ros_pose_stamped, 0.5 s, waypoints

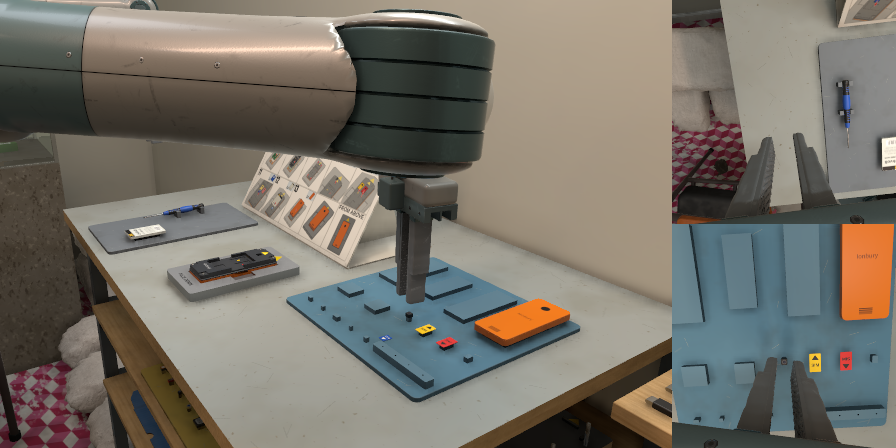R 501 -538 54, 0 0 -100, -62 -78 0, 17. L 732 171 157, 0 -1 -100, -42 -91 1, 23. Base. Camera -183 -811 402, 82 47 -33, 50 -87 0
right_pose: {position: {x: 0.5012, y: -0.5378, z: 0.0541}, orientation: {x: 0.944, y: -0.330, z: 0.000, w: 0.000}}
right_gripper: {position: 0.0171}
left_pose: {position: {x: 0.7319, y: 0.1713, z: 0.1574}, orientation: {x: 0.976, y: -0.216, z: -0.001, w: 0.006}}
left_gripper: {position: 0.0226}
base: {forward: 0.0000, left: 0.0000, turn_left: 0.000}

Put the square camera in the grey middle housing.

right_pose: {position: {x: 0.5015, y: -0.5378, z: 0.0529}, orientation: {x: 0.969, y: -0.246, z: 0.000, w: 0.000}}
left_pose: {position: {x: 0.7330, y: 0.1712, z: 0.1580}, orientation: {x: 0.976, y: -0.216, z: 0.000, w: 0.003}}
